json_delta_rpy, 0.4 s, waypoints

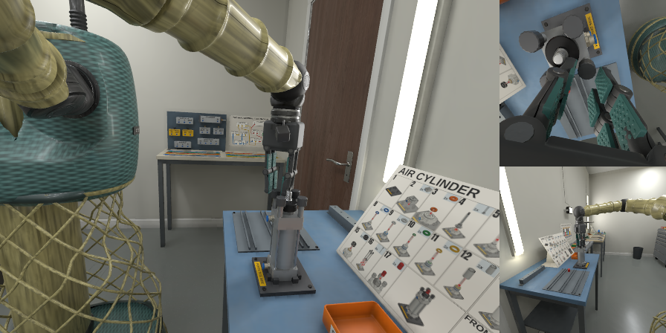R 625 -366 218, 0 -1 -100, -81 58 0, 26. Base. Camera 471 -862 376, 16 96 -22, 99 -15 6

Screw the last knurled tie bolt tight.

{"arm": {"position": {"x": -12.8, "y": 3.9, "z": 0.0}, "rotation": {"roll": 0.1, "pitch": 0.0, "yaw": 44.2}}}
